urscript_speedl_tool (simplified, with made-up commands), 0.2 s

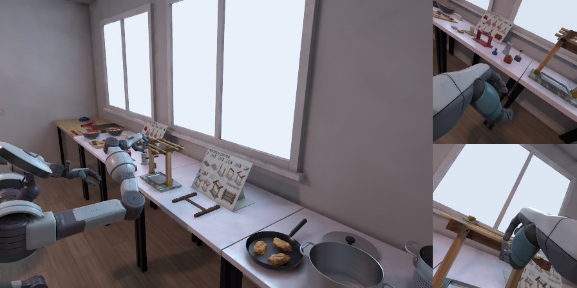R -446 500 1757, 54 64 54, 55 -76 35, 0, tips 25 46 134, 28 69 136, 9 56 78. L -796 744 1731, 81 58 -8, -9 -1 -100, 47, tips 21 -24 153, 30 -91 155, 6 -91 154. Base. Camera 1577, 1 26 97, 100 -3 0

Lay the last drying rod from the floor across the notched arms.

right: speedl(in_tool([-0.001, -0.003, 0.004, 0.00, 0.00, 0.00]), a=5)
right: rq_move(255)
right: set_thumb([0.000, 0.000, 0.000])
right: set_index([0.000, 0.000, 0.000])
right: set_middle([0.000, 0.000, 0.000])
left: speedl(in_tool([0.000, 0.000, 0.000, 0.00, 0.00, 0.00]), a=5)
left: rq_move(156)
left: set_thumb([0.000, 0.000, 0.000])
left: set_index([0.000, 0.000, 0.000])
left: set_middle([0.000, 0.000, 0.000])
set_base([0.000, 0.000, 0.00])
